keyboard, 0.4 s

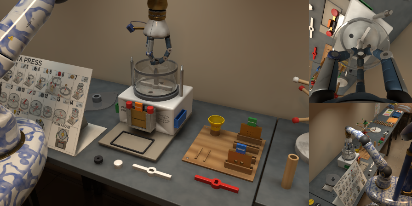R -3 394 1036, -5 100 0, 45 2 89, 19, tips 0 -16 146, 15 9 145, -16 9 145. Base. Camera 654, -1 48 88, 100 2 0

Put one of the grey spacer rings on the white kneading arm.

> f17 l1 x15
